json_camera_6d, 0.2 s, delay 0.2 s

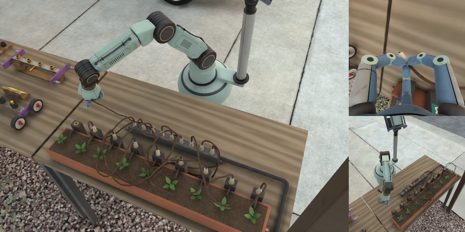R -392 -74 1331, -21 39 90, 72 69 -13, 8, tips 0 -13 130, 10 5 133, -11 5 133. Base. Camera 1908, -3 -64 -77
{"arm": {"position": [-0.392, -0.074, 1.331], "rotation": [0.665, -0.616, 0.422, 0.717, 0.685, -0.129], "gripper": 0.008, "thumb": [0.000, -0.013, 0.130], "index": [0.010, 0.005, 0.133], "middle": [-0.011, 0.005, 0.133]}, "base": [0.000, 0.000, 0.000]}

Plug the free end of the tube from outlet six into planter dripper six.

{"arm": {"position": [-0.377, -0.105, 1.305], "rotation": [0.879, -0.431, 0.203, 0.476, 0.779, -0.408], "gripper": 0.000, "thumb": [0.000, -0.011, 0.129], "index": [0.001, 0.001, 0.127], "middle": [-0.003, 0.001, 0.127]}, "base": [0.000, 0.000, 0.000]}
